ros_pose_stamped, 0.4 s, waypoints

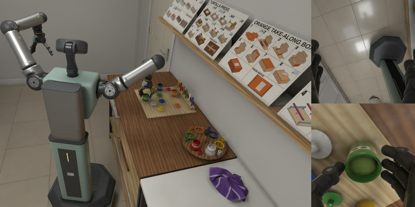R 455 -449 62, 0 2 -100, 25 97 2, 58, tips 0 -39 145, 23 36 147, 0 37 147, -23 36 147. L 490 413 319, 0 0 -100, 0 -100 0, 126, tips 0 76 145, 23 -74 147, 0 -74 147, -23 -74 147. Base. Camera -1114 -498 1104, 81 -2 -58, 6 -99 12
right_pose: {position: {x: 0.4554, y: -0.4493, z: 0.0621}, orientation: {x: -0.127, y: -0.992, z: -0.009, w: 0.001}}
right_gripper: {position: 0.0575}
right_thumb: {thumb_x: 0.0000, thumb_y: -0.0385, thumb_z: 0.1447}
right_index: {index_x: 0.0230, index_y: 0.0361, index_z: 0.1465}
right_middle: {middle_x: 0.0000, middle_y: 0.0367, middle_z: 0.1466}
right_ring: {ring_x: -0.0230, ring_y: 0.0360, ring_z: 0.1466}
left_pose: {position: {x: 0.4903, y: 0.4132, z: 0.3188}, orientation: {x: 1.000, y: 0.000, z: -0.001, w: 0.000}}
left_gripper: {position: 0.1261}
left_thumb: {thumb_x: 0.0000, thumb_y: 0.0757, thumb_z: 0.1449}
left_index: {index_x: 0.0230, index_y: -0.0741, index_z: 0.1465}
left_middle: {middle_x: 0.0000, middle_y: -0.0741, middle_z: 0.1465}
left_ring: {ring_x: -0.0230, ring_y: -0.0741, ring_z: 0.1465}
base: {forward: 0.0000, left: 0.0000, turn_left: 0.000}

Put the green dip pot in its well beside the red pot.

right_pose: {position: {x: 0.4556, y: -0.4488, z: 0.0579}, orientation: {x: -0.127, y: -0.992, z: -0.009, w: 0.000}}
right_gripper: {position: 0.0455}
right_thumb: {thumb_x: 0.0000, thumb_y: -0.0340, thumb_z: 0.1448}
right_index: {index_x: 0.0230, index_y: 0.0281, index_z: 0.1466}
right_middle: {middle_x: 0.0000, middle_y: 0.0302, middle_z: 0.1466}
right_ring: {ring_x: -0.0230, ring_y: 0.0280, ring_z: 0.1466}
left_pose: {position: {x: 0.4897, y: 0.4127, z: 0.3192}, orientation: {x: 1.000, y: 0.000, z: 0.000, w: 0.000}}
base: {forward: 0.0003, left: 0.0001, turn_left: 0.000}
